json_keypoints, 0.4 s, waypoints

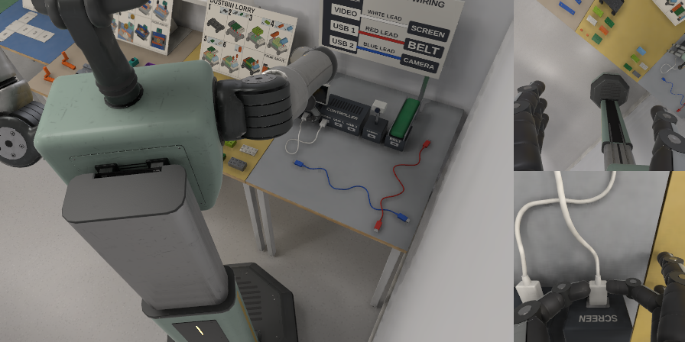R 596 -378 730, 6 -2 -100, 47 88 1, 16, tips 0 -19 129, 23 78 145, 0 14 130, -23 78 145. L 532 185 1387, 0 0 -100, 0 -100 0, 126, tips 0 76 145, 23 -74 147, 0 -74 147, -23 -74 147. Base. Camera -489 -248 1938, 58 4 -81, -6 -99 -10
{"right": {"points": [588.8, -375.2, 849.6, 588.0, -393.2, 729.6, 604.9, -361.9, 730.1], "thumb": [0.0, -18.8, 128.7], "index": [23.0, 77.7, 145.5], "middle": [0.0, 14.4, 130.3], "ring": [-23.0, 78.5, 144.8]}, "left": {"points": [531.8, 185.0, 1506.7, 531.6, 112.0, 1386.7, 531.6, 258.1, 1386.7], "thumb": [0.0, 75.7, 144.9], "index": [23.0, -74.1, 146.5], "middle": [0.0, -74.1, 146.5], "ring": [-23.0, -74.1, 146.5]}, "base": [0.0, 0.0, 0.000]}

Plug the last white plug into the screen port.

{"right": {"points": [587.2, -374.1, 848.9, 586.7, -383.4, 728.8, 596.2, -365.5, 729.1], "thumb": [0.0, -4.4, 120.2], "index": [23.0, 77.5, 145.6], "middle": [0.0, -8.5, 114.3], "ring": [-23.0, 78.4, 144.9]}, "left": {"points": [532.8, 183.6, 1506.6, 532.6, 110.6, 1386.6, 532.7, 256.7, 1386.6]}, "base": [0.5, -0.3, 0.000]}
